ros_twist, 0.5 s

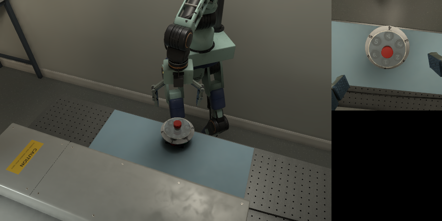R 449 -255 211, 0 -1 -100, 28 96 -1, 138. Camera 1124 -484 941, -66 18 -73, 29 96 -2

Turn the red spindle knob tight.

finished: true
